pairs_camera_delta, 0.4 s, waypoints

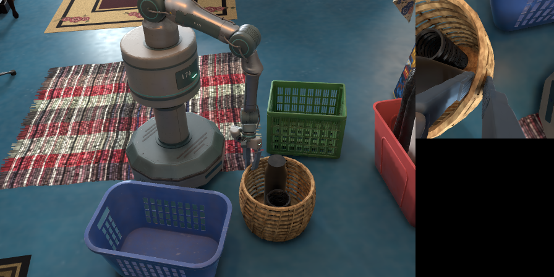R 194 134 2044, 2 96 29, -75 -18 64, 21. Camera 1694, -8 -75 -66

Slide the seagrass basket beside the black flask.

position x=-36 y=-54 z=+64 rotation rx=-0.5 ry=+7.6 rz=+5.4 grip=-21
